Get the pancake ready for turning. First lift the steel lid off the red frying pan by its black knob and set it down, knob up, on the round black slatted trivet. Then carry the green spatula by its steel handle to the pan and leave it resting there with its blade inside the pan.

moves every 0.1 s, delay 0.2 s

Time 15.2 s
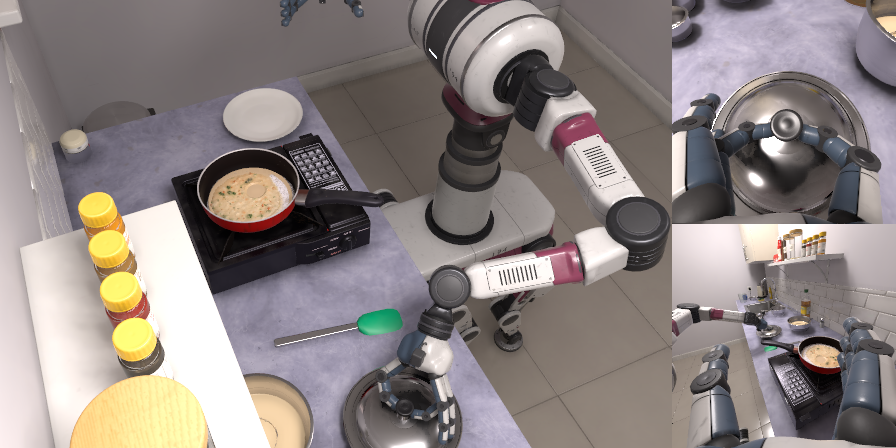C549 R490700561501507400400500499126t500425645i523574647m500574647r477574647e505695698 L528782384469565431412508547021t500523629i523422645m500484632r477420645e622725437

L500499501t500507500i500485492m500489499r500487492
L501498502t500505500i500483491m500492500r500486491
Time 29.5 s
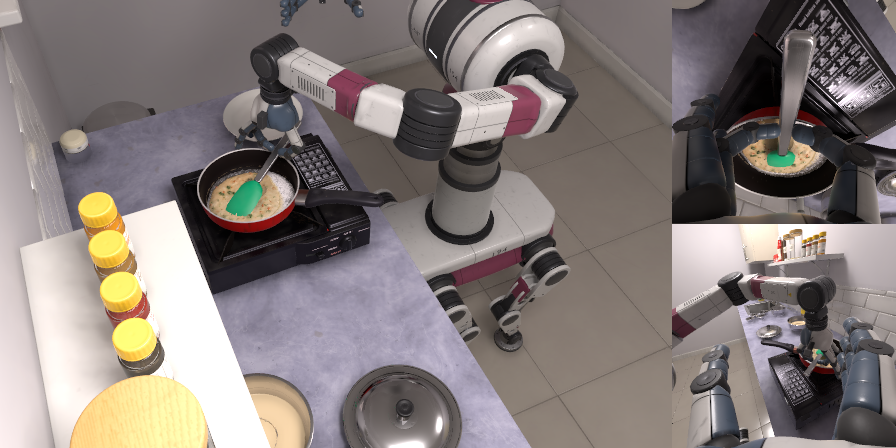C549 R490700561501507400400500499126t500425645i523574647m500574647r477574647e505695698 L466753514492600497586505449011t500517629i523422645m500489631r477422645e535694471

L500500500
hold
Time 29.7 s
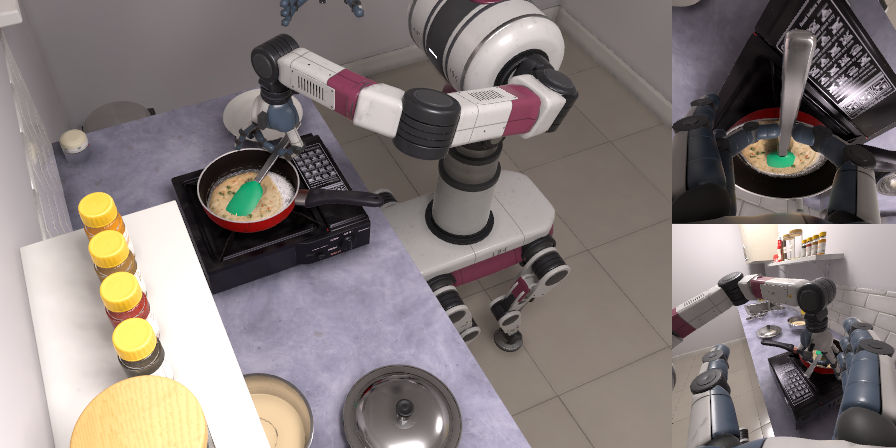C549 R490700561501507400400500499126t500425645i523574647m500574647r477574647e505695698 L466753514492600496586505450011t500517629i523422645m500489631r477422645e535694471

hold
hold
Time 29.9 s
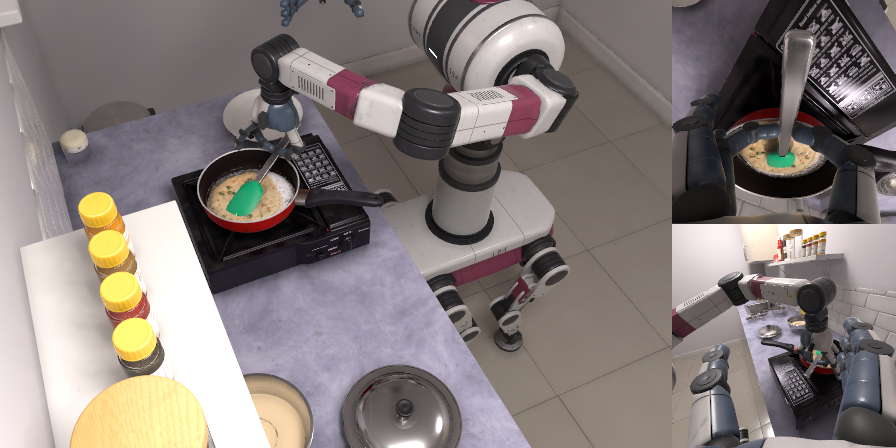C549 R490700561501507400400500499126t500425645i523574647m500574647r477574647e505695698 L466753514492600496586505450011t500517629i523422645m500489631r477422645e535694471

hold
hold
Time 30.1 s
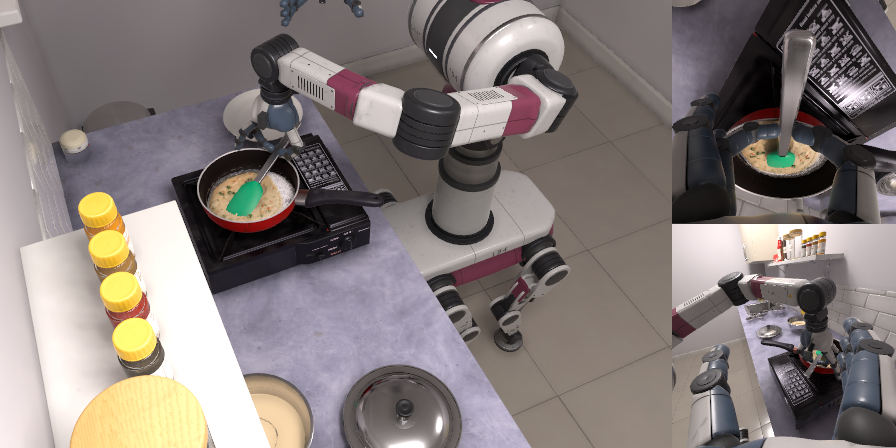C549 R490700561501507400400500499126t500425645i523574647m500574647r477574647e505695698 L466753514492600496586505450011t500517629i523422645m500489631r477422645e535694471

Lt500486492m500521486
L500499500t500497498m500506497
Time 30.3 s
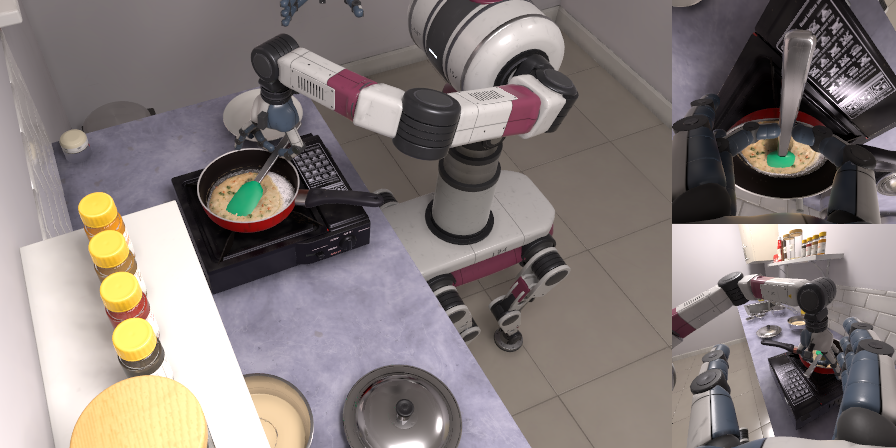C549 R490700561501507400400500499126t500425645i523574647m500574647r477574647e505695698 L466753514492600496586505450011t500517629i523422645m500489631r477422645e535694471

Lt500501500m500499500
L500499500t500503500m500498500
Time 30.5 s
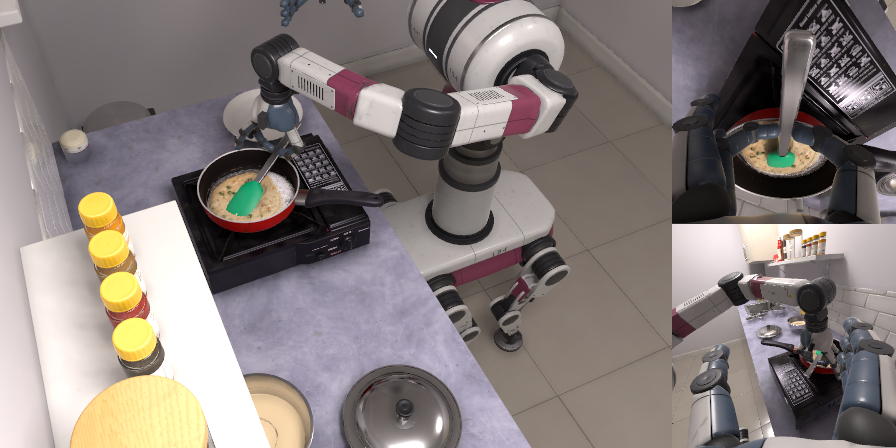C549 R490700561501507400400500499126t500425645i523574647m500574647r477574647e505695698 L466753514492600496586505450011t500517629i523422645m500489631r477422645e535694471

L500498500t500504500m500496500
L500496500t500506500i500497499m500493500r500497499
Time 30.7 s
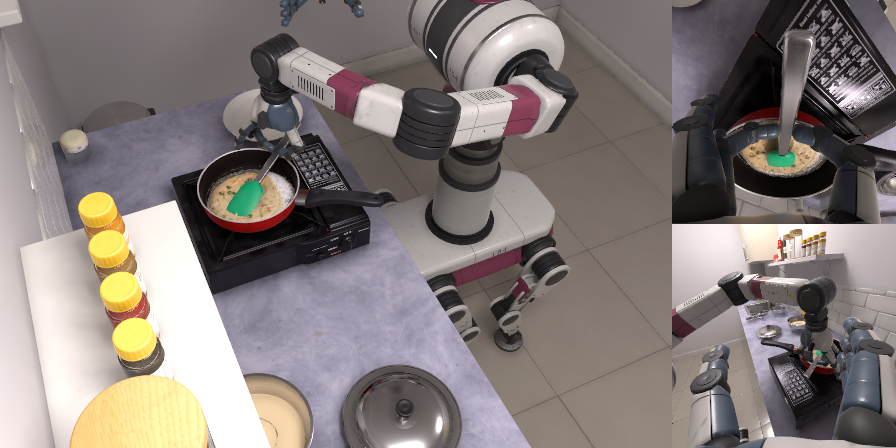C549 R490700561501507400400500499126t500425645i523574647m500574647r477574647e505695698 L466753514492600496586505450011t500518629i523422645m500489631r477422645e535694471

L501488500t500512500i500487493m500485500r500488494
L502478501t500517504i500483490m500479504r500486492
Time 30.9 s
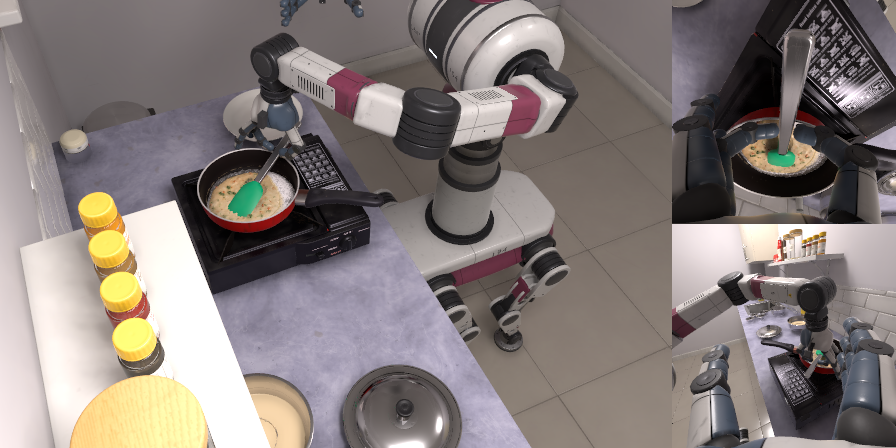C549 R490700561501507400400500499126t500425645i523574647m500574647r477574647e505695698 L466753514492600496586505450016t500520629i523422645m500487631r477422645e535694471

L507467504t500519512i500484489m500474516r500486492
L513461508500501500500t500525515i500487490m500478514r500487491
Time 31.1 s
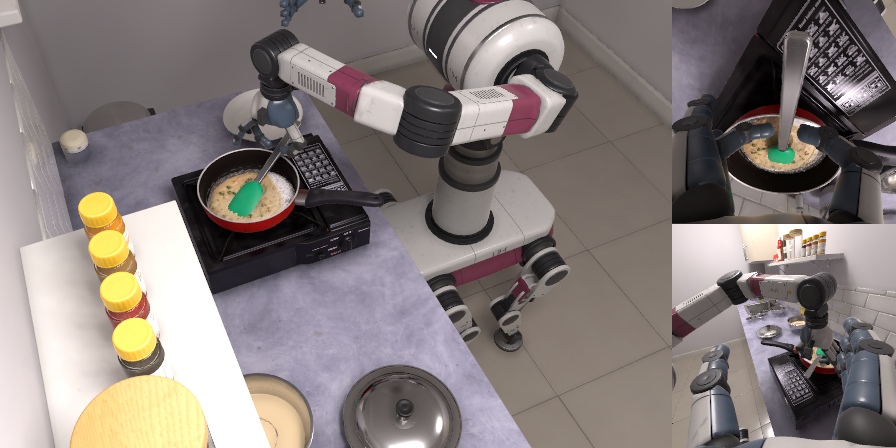C549 R490700561501507400400500499126t500425645i523574647m500574647r477574647e505695698 L466749514492600496586505450028t500525629i523415642m500479631r477416642e536693471

L518465510497506503500t500518512m500483510r500489492
L521474511493511506500i500494495m500491503r500493494
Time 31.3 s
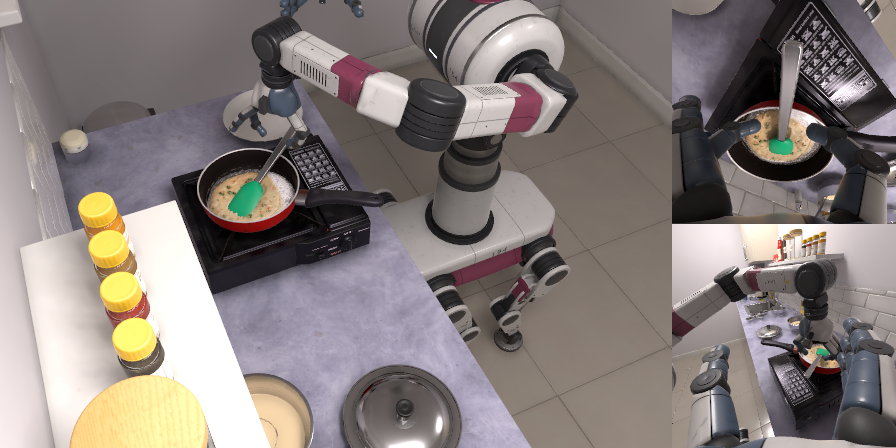C549 R490700561501507400400500499126t500425645i523574647m500574647r477574647e505695698 L468742516492600496586505450057t500537636i523405636m500462641r477407637e537690472

L525479514491513507500
L529480516491513507500
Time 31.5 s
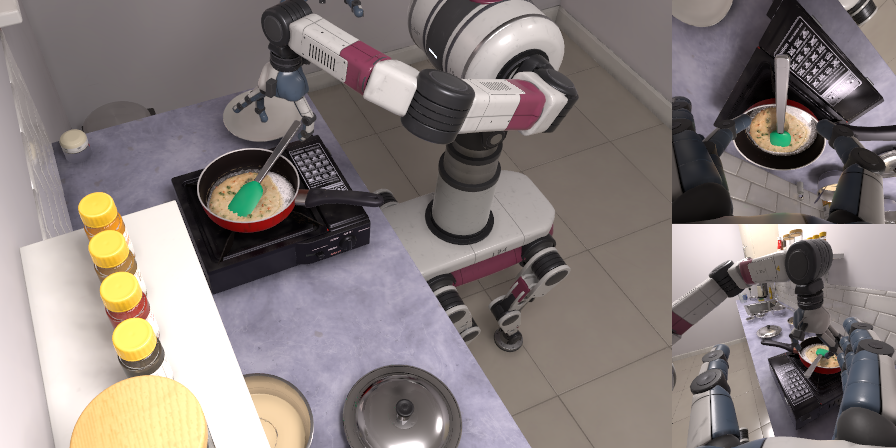C549 R490700561501507400400500499126t500425645i523574647m500574647r477574647e505695698 L472735518489599494583506445079t500549644i523400631m500452646r477400632e539686472

L531481518491513507500t500499499r500497497
L531481518492513507500
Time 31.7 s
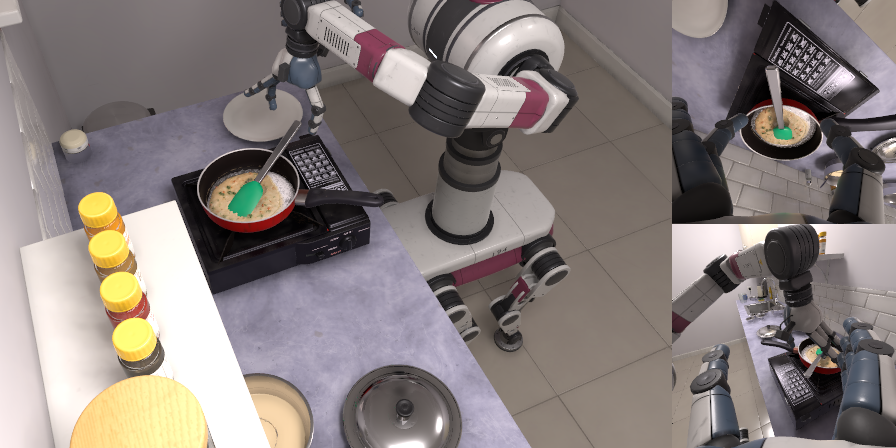C549 R490700561501507400400500499126t500425645i523574647m500574647r477574647e505695698 L477731521482598488577506437085t500553646i523398630m500450647r477400632e542681471

L529483516493512506500
L525485514494510504500
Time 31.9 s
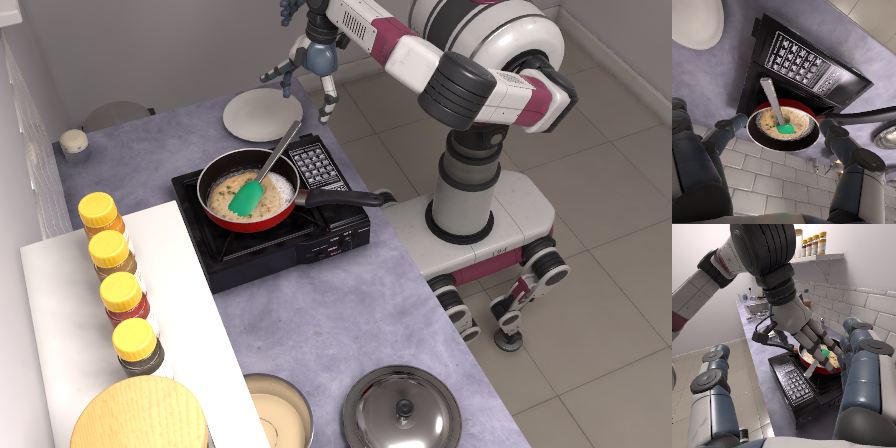C549 R490700561501507400400500499126t500425645i523574647m500574647r477574647e505695698 L483727525475596484570506429084t500552645i523398629m500450647r477401632e546677471

L519489511495507503500
L514492509496506503500
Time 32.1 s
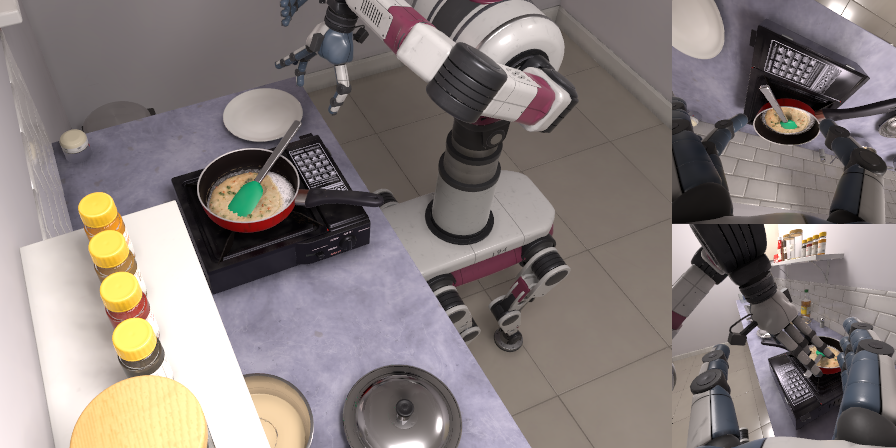C549 R490700561501507400400500499126t500425645i523574647m500574647r477574647e505695698 L489723528469593481564505423084t500552645i523398629m500450647r477400632e549673471

L508496504
L503498501
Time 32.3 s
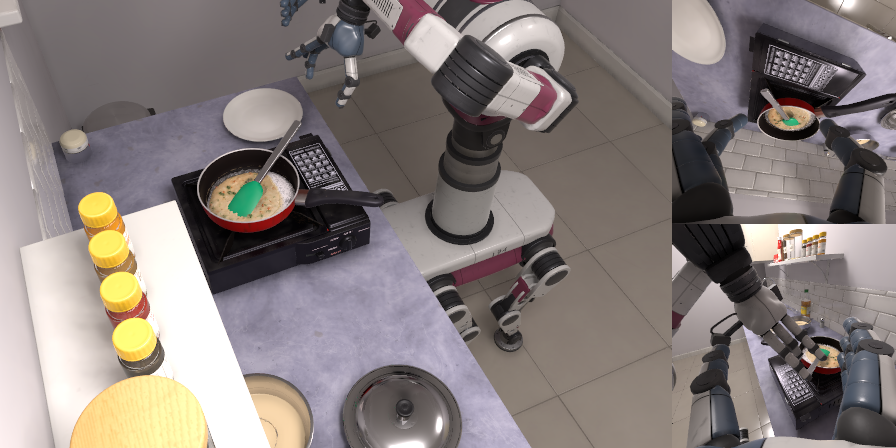C549 R490700561501507400400500499126t500425645i523574647m500574647r477574647e505695698 L493721530466592479560504420084t500552645i523398629m500450647r477400631e551671472

hold
L499500500
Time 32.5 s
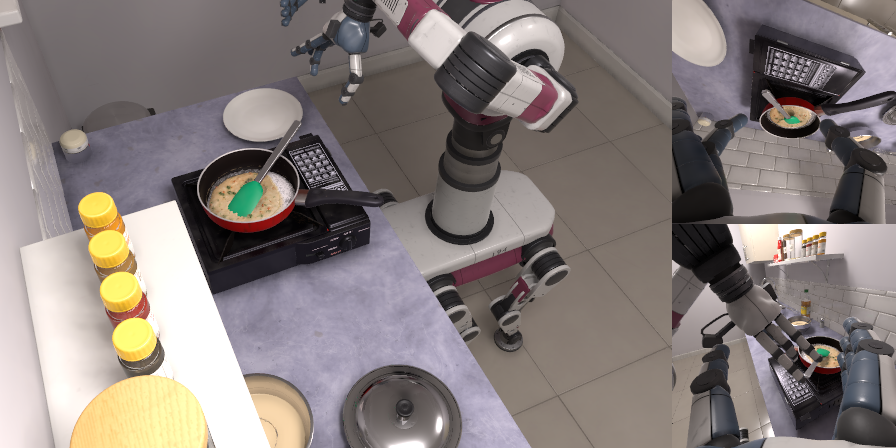C549 R490700561501507400400500499126t500425645i523574647m500574647r477574647e505695698 L494720531465591479558504419084t500552645i523398629m500450647r477400631e552670473

hold
hold
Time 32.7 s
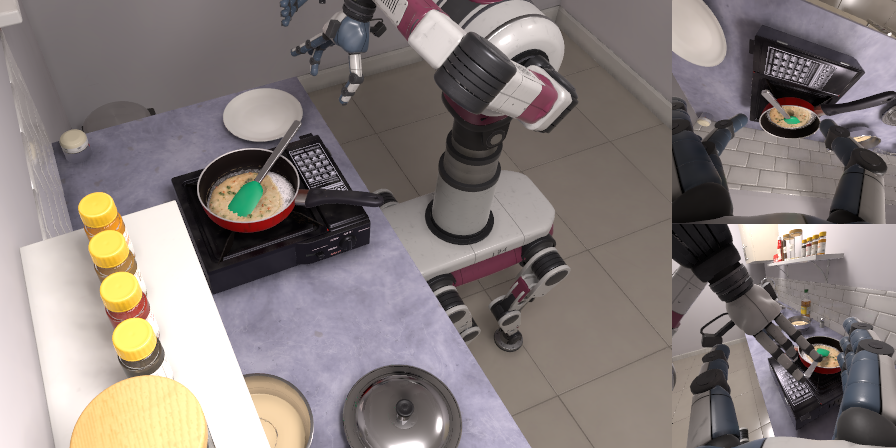C549 R490700561501507400400500499126t500425645i523574647m500574647r477574647e505695698 L494720531465591479558504419084t500552645i523398629m500450647r477400631e552670473

hold
hold
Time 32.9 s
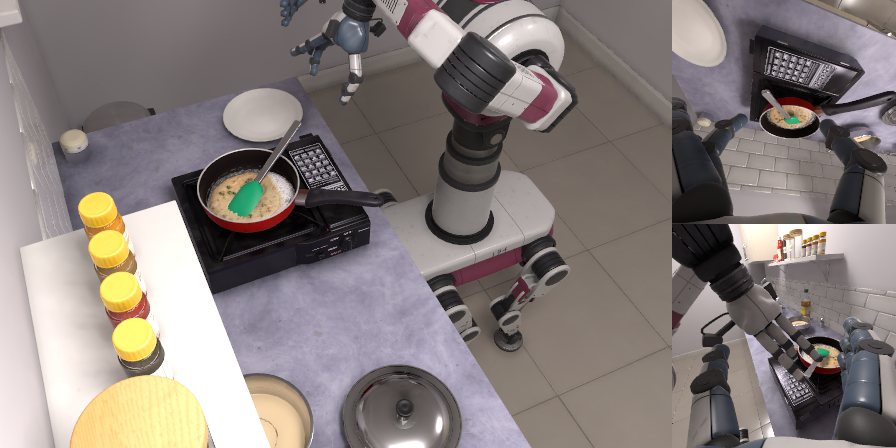C549 R490700561501507400400500499126t500425645i523574647m500574647r477574647e505695698 L494720531465591479558504419084t500552645i523398629m500450647r477400631e552670473

hold
hold
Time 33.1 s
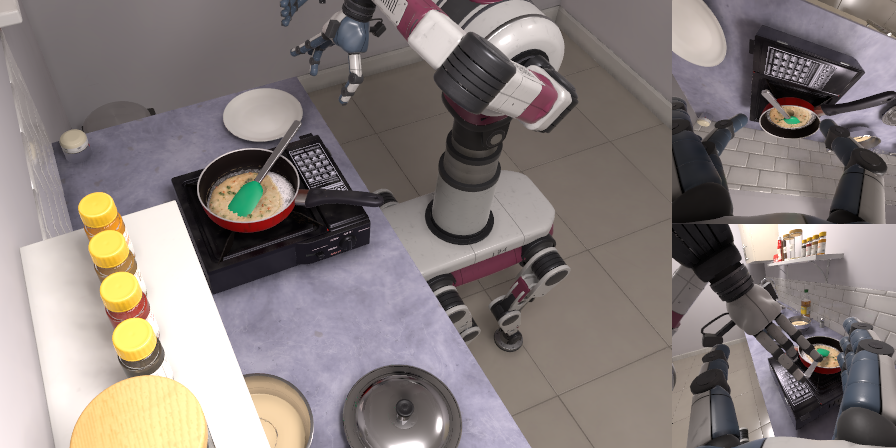C549 R490700561501507400400500499126t500425645i523574647m500574647r477574647e505695698 L494720531465591479558504419084t500552645i523398629m500450647r477400631e552670473

hold
hold
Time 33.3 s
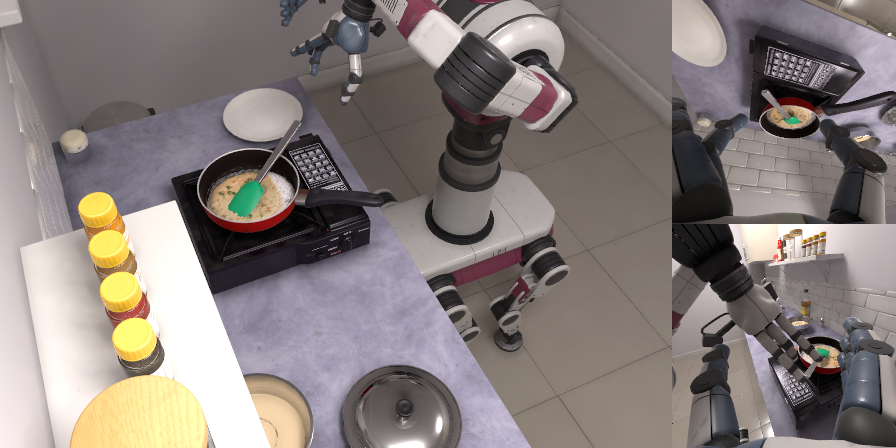C549 R490700561501507400400500499126t500425645i523574647m500574647r477574647e505695698 L494720531465591479558504419084t500552645i523398629m500450647r477400631e552670473

hold
hold
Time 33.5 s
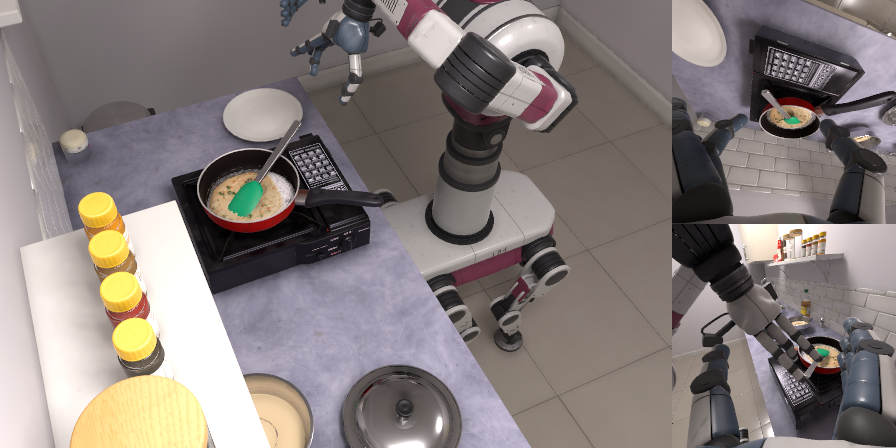C549 R490700561501507400400500499126t500425645i523574647m500574647r477574647e505695698 L494720531465591479558504419084t500552645i523398629m500450647r477400631e552670473

hold
hold
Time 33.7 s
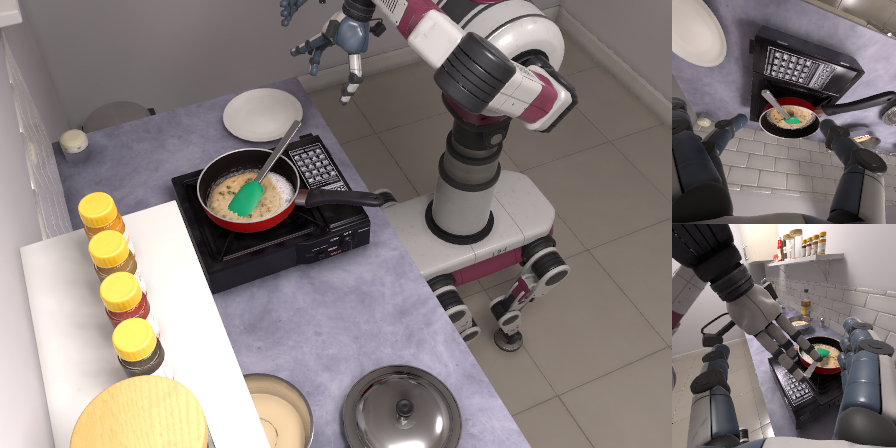C549 R490700561501507400400500499126t500425645i523574647m500574647r477574647e505695698 L494720531465591479558504419084t500552645i523398629m500450647r477400631e552670473

hold
hold
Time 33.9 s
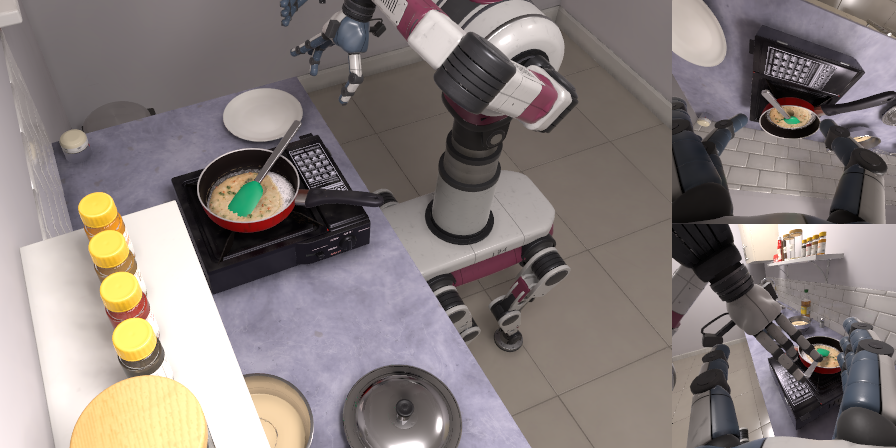C549 R490700561501507400400500499126t500425645i523574647m500574647r477574647e505695698 L494720531465591479558504419084t500552645i523398629m500450647r477400631e552670473

done
